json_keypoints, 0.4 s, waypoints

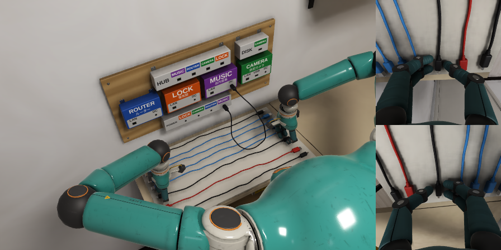R 430 -240 28, 4 -11 -99, 100 -4 4, 20, tips 0 -19 145, 12 17 146, -12 18 146. L 433 278 28, 6 8 -99, -98 17 -4, 20, tips 0 19 145, 12 -18 146, -12 -18 146. Base. Camera -198 363 980, 66 -23 -71, -42 -90 -11
{"right": {"points": [425.9, -227.5, 147.6, 410.4, -239.3, 27.6, 449.9, -241.0, 29.2], "thumb": [0.0, -19.0, 145.4], "index": [11.5, 17.4, 146.3], "middle": [-11.5, 18.0, 146.4]}, "left": {"points": [425.5, 267.5, 147.6, 413.1, 281.0, 27.4, 452.0, 274.4, 29.2], "thumb": [0.0, 18.7, 145.3], "index": [11.5, -17.9, 146.3], "middle": [-11.5, -18.1, 146.5]}, "base": [0.0, 0.0, 0.000]}

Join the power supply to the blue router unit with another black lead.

{"right": {"points": [426.1, -227.6, 145.8, 414.2, -239.5, 25.9, 446.8, -240.9, 27.2], "thumb": [0.0, -14.5, 145.4], "index": [11.5, 13.9, 146.3], "middle": [-11.5, 14.0, 146.4]}, "left": {"points": [425.9, 267.6, 145.8, 417.1, 280.4, 25.7, 448.9, 275.0, 27.2], "thumb": [0.0, 14.7, 145.3], "index": [11.5, -13.9, 146.3], "middle": [-11.5, -13.6, 146.5]}, "base": [0.1, 0.0, 0.000]}
